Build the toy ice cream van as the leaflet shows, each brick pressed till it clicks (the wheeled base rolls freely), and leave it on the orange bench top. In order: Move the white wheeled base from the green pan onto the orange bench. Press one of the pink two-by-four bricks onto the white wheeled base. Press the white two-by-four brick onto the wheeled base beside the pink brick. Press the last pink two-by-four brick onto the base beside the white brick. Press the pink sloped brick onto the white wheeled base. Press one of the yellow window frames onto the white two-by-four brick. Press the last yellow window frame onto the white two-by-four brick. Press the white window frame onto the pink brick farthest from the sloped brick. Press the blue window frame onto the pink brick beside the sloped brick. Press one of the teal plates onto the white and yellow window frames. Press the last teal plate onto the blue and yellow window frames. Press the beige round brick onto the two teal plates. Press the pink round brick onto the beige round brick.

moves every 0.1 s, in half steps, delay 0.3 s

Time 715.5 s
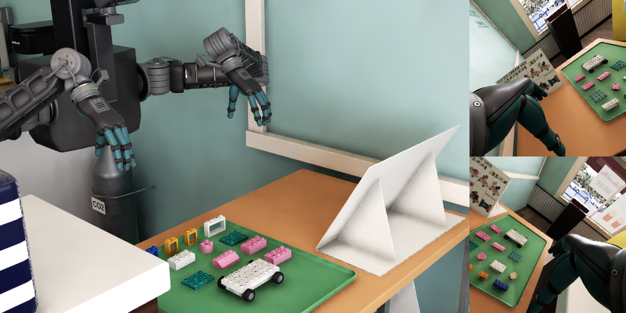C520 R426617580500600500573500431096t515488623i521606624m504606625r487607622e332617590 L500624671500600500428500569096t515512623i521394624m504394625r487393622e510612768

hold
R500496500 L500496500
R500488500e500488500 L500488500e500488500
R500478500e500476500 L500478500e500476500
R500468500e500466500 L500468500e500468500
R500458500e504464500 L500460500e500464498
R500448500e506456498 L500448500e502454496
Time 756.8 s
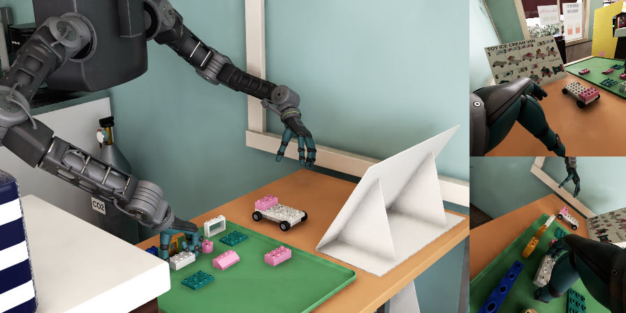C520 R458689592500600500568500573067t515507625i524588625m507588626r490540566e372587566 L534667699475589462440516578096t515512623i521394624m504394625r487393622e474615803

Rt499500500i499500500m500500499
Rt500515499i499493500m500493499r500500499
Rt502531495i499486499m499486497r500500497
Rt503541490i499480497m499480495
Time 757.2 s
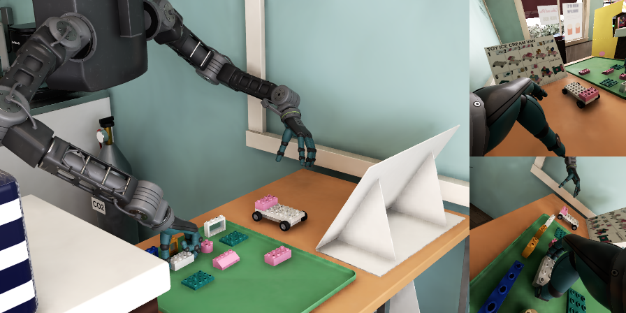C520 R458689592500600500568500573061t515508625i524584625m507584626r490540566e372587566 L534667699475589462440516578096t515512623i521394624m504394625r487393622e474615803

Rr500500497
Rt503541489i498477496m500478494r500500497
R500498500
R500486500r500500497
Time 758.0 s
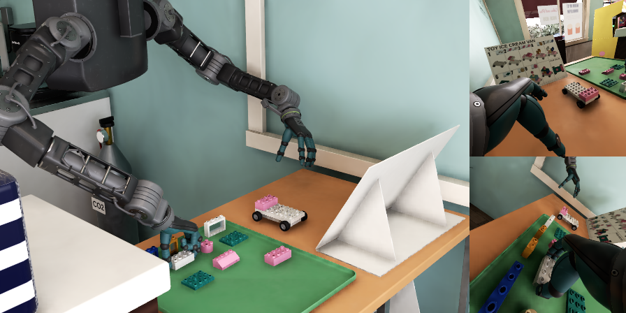C520 R458687592500600500568500573057t515511624i524583625m507583625r490541560e371585565 L534667699475589462440516578096t515512623i521394624m504394625r487393622e474615803

R562462559502498502500t504541489m499479495r500501499e542510496
R577482573
R579494573
R577498573
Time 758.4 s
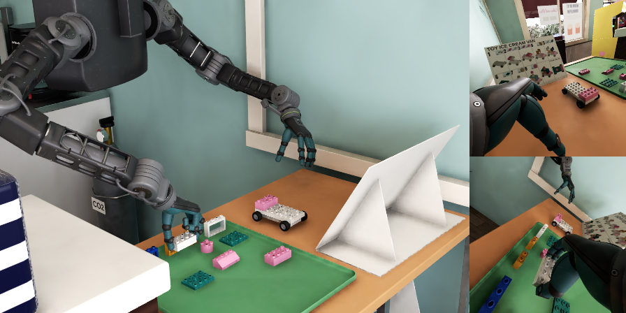C520 R463675597500600499568500573057t515511624i523583625m506583625r490541557e374583564 L534667699475589462440516578096t515512623i521394624m504394625r487393622e474615803

R577496573
R579496573
R579496573
R577498573e585526530
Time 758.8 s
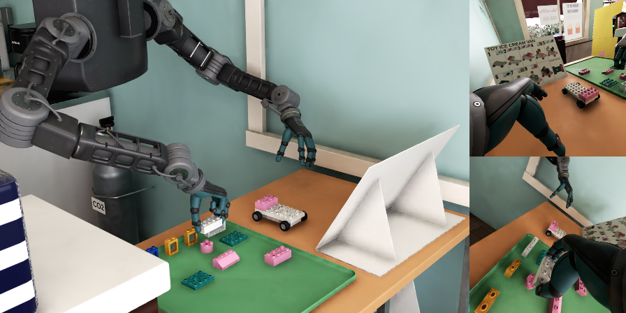C520 R479673613499600500567500574057t515511624i523583625m506583625r490542557e390591567 L534667699475589463440516578096t515512623i521394624m504394625r487393622e474615803

R577498573500498498500e585520534
R579498573
R579498573
R577496573
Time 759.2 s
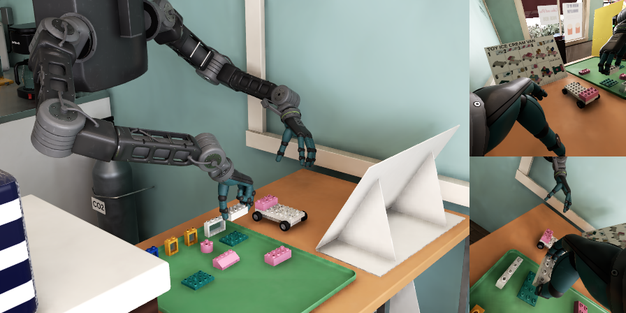C520 R496673629499600500567500574057t515511624i523583625m506583625r490542557e408597573 L534667699475589463440516578096t515512623i521394624m504394625r487393622e474615803

R573498569
R558510556500500500500
R540524540
R521530521
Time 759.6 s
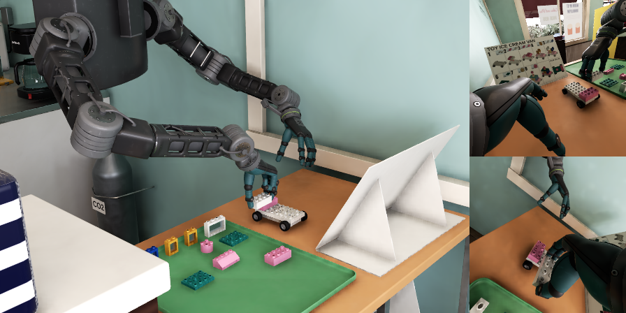C520 R513672645500600500566500575057t515511624i523583625m506583625r490542557e425602585 L534667699475589463440516578096t515512623i521394624m504394625r487393622e474615803

R508530508
R502520500
R500510500
hold
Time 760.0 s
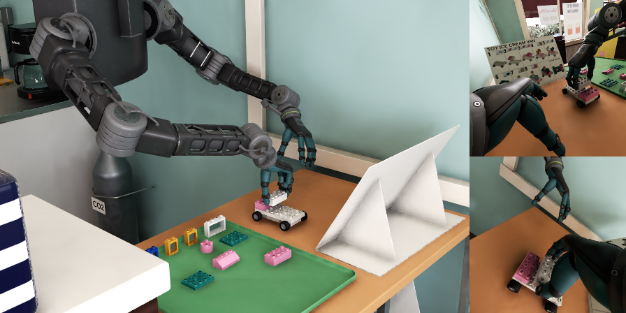C520 R520677653499600500566500575057t515511624i523583625m506583625r490542557e430605592 L534667699475589463440516578096t515512623i521394624m504394625r487393622e474615803

R500502500t502541489r500501499
hold
hold
hold
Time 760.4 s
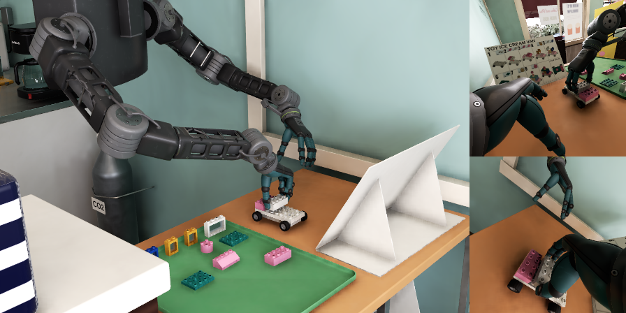C520 R520679653500600500566500575057t515511624i523583625m506583625r490542557e430606592 L534667699475589462440516578096t515512623i521394624m504394625r487393622e474615803

R500502504
R498504506
R496506506
hold
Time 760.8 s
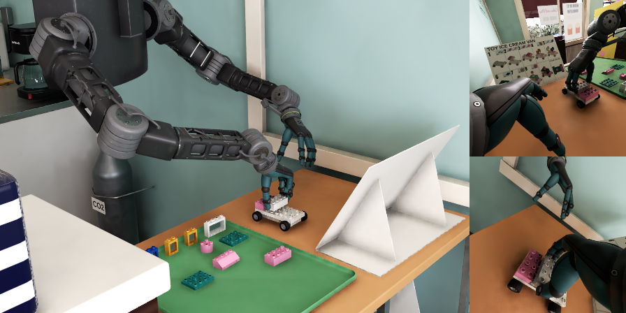C520 R520680653500600500566500575057t515511624i523583625m506583625r490543556e430606593 L534667699475589462440516578096t515512623i521394624m504394625r487393622e474615803

R498504502
R498504502
R498506502
R500506500
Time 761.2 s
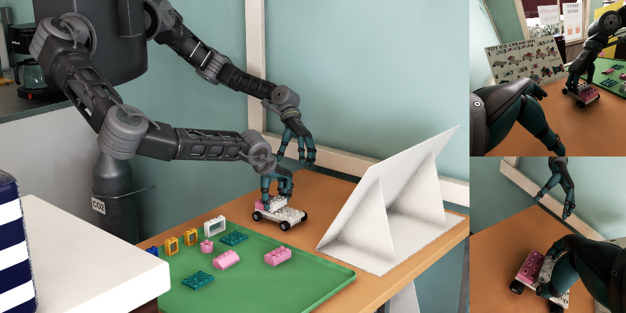C520 R520681654500600500566500575057t515511624i523583625m506583625r490543556e430606593 L534667699475589462440516578096t515512623i521394624m504394625r487393622e474615803

R500506500
hold
hold
R498508500
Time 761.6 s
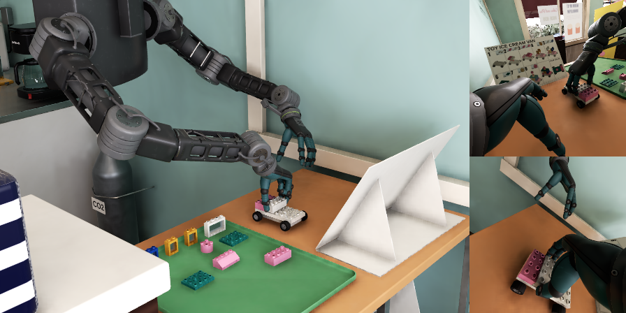C520 R520681654500600500567500575057t515511624i523583625m506583625r490543556e430607593 L534667699475589462440516578096t515512623i521394624m504394625r487393622e474615803

R500512500
R498516500500500502500e506498504
R496520502i499479497
R496524502
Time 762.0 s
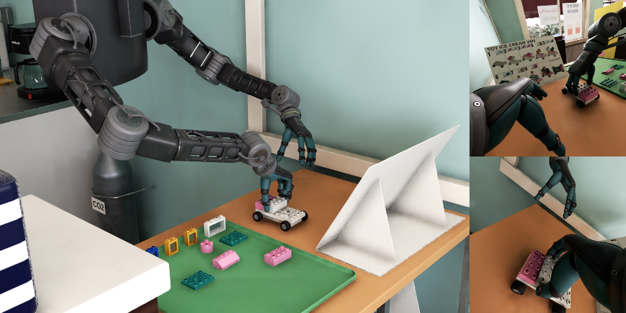C520 R520682653500600500567500575057t515510624i523582625m506582625r490543556e430607593 L534667699475589462440516578096t515512623i521394624m504394625r487393622e474615803

R494526502
R492528502
R492528502
R492530502
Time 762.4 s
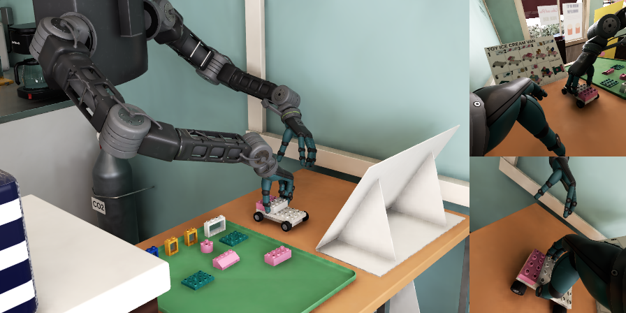C520 R521683653500600500567500574057t514509624i523581625m506581625r490543556e431606594 L534667699475589462440516578096t515512623i521394624m504394625r487393622e474615803

R490528504
R488518504
R488510504
R492504502
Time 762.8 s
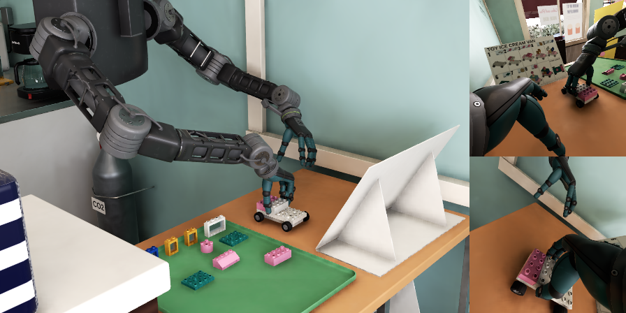C520 R521683653500600500567500574057t514508624i523580625m506581624r490543556e431606594 L534667699476589462440516578096t515512623i521394624m504394625r487393622e474615803

R494500500t503533494i499485498m500486497
R496500498t501511499i500495499m500495499
Rt500499500i500501500m500501500
R500500498t500496500i500503500m500502500
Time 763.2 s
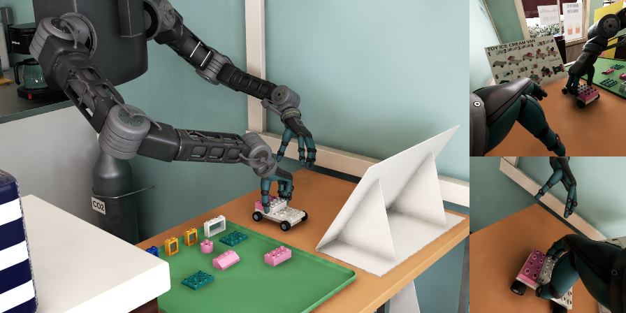C520 R520683654499600500567500575057t514509624i524581625m506582625r490543556e431606594 L534667699475589462440516578096t515512623i521394624m504394625r487393622e474615803

Rt500495500i500504500m500504500
Rt500490499i500512500m500512500r500498504
Rt500494500i500508500r500497506
Rt500498500m500504500r500498508
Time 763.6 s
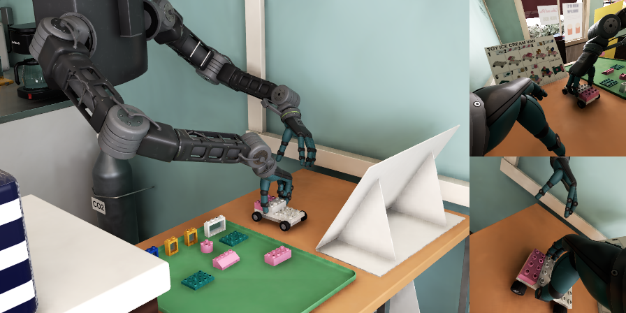C520 R520683654499600500567500575065t514505624i524585625m506585625r490543556e431606593 L534667699475589462440516578096t515512623i521394624m504394625r487393622e474615803

hold
Rt501502500r500500504
hold
hold
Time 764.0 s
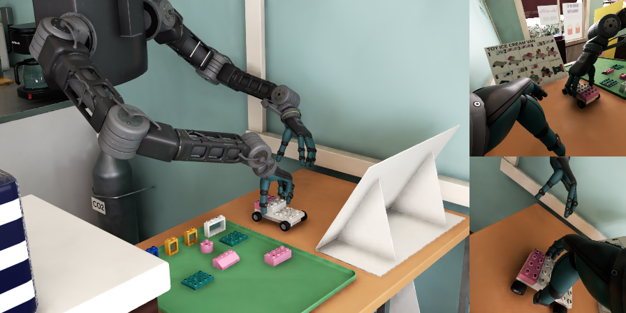C520 R520683654499600500567500575078t514500624i524592625m506593625r490540564e431606593 L534667699475589462440516578096t515512623i521394624m504394625r487393622e474615803

hold
R500488500
R500476496
R501458482
R499450464
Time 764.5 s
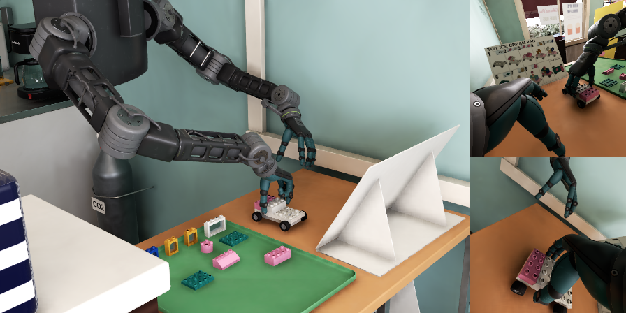C520 R519682654499600500567500575077t515501624i524592625m506592625r490540566e431606593 L534667699475589462440516578096t515512623i521394624m504394625r487393622e474615803

R497464434500502500500
R496490412500504500500
R496504400500506500500
R496508400e473490475
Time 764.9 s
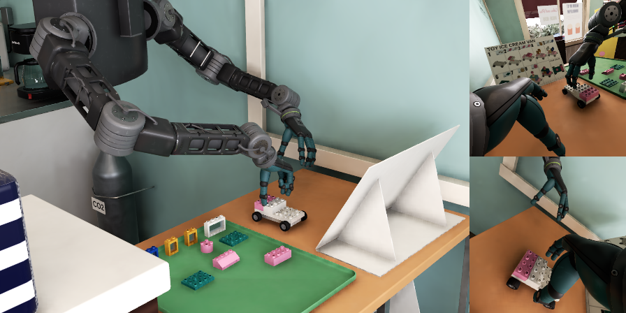C520 R520673646499600500567500574077t515501624i524593625m506592625r490540566e428602587 L534667699475589462440516578096t515512623i521394624m504394625r487393622e474615803

R496510398500504500500e477490477
R498508398500504500500
R496508400500504500500
R496508402500504500500
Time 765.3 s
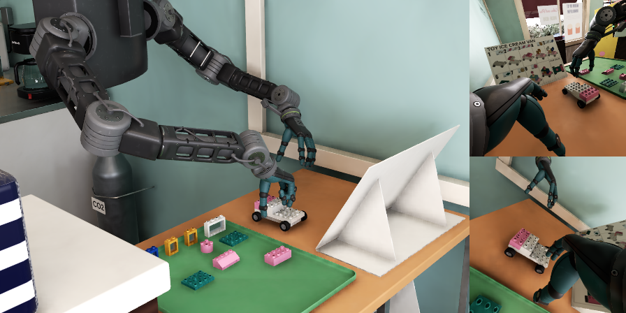C520 R519674624500600500569500572077t515501624i524593625m506592625r490540566e422600582 L534667699475589462440516578096t515512623i521394624m504394625r487393622e474615803

R498508408498504500500
R499506420498504498500
R498504446
R497504468500502500500
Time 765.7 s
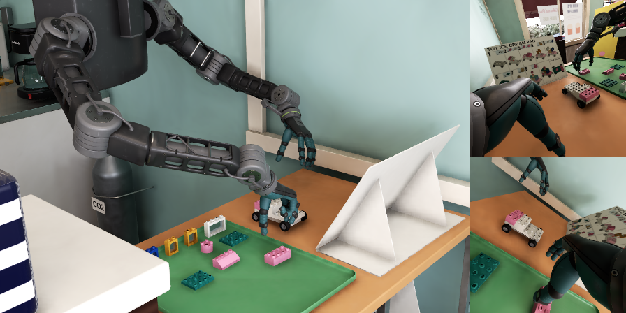C520 R518676603500600500572500570077t515501624i524593625m506592625r490540566e418600580 L534667699475589462440516578096t515512623i521394624m504394625r487393622e474615803

R501502484
hold
R500500500
hold
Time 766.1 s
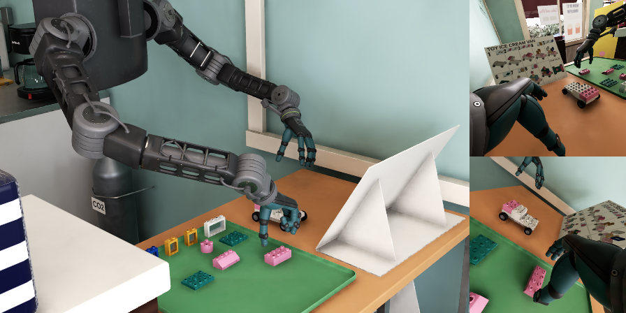C520 R518677595500600500573500569077t515501624i524593625m506592625r490540566e418601580 L534667699475589462440516578096t515512623i521394624m504394625r487393622e474615803

hold
R498512498
R498526496
R498542498e511512514
R498552500e515516519
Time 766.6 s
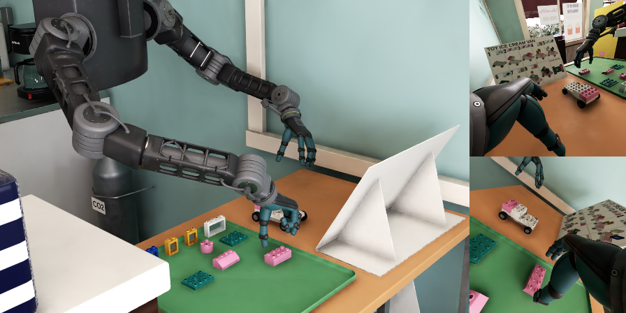C520 R518678594500600500573500569077t515501624i524593625m506592625r490540566e418601580 L534667699475589462440516578096t515512623i521394624m504394625r487393622e474615803

R500546500500500500500
R500532500
R500516500
hold
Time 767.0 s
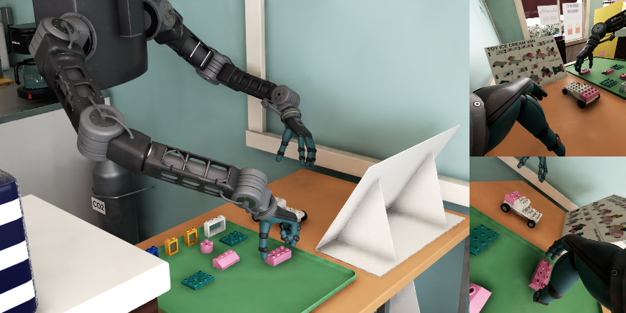C520 R518687594500600500572500569077t515501624i524593625m506592625r490540566e421604584 L534667699475589462440516578096t515512623i521394624m504394625r487393622e474615803

hold
hold
Rt500507500i500494500m500495500
hold
Rt500507500i500494500m500495500
